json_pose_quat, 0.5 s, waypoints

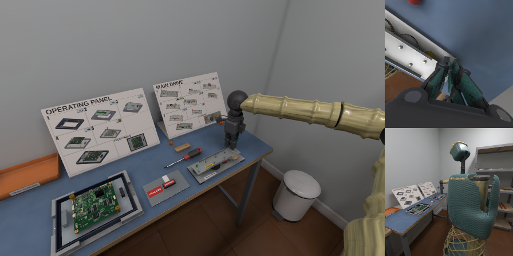R 673 -418 55, -1 0 -100, 52 -85 -1, 8. Base. Head -20 35. Camera 133 -30 607, 77 -27 -58, -33 -94 0
{"arm": {"position": [0.673, -0.418, 0.055], "rotation": [0.002, -0.962, -0.271, 0.003], "gripper": 0.008}, "base": [0.000, 0.000, 0.000], "head": [-0.341, 0.620]}

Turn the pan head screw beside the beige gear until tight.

{"arm": {"position": [0.673, -0.433, 0.054], "rotation": [-0.001, -0.971, 0.239, 0.004], "gripper": 0.000}}
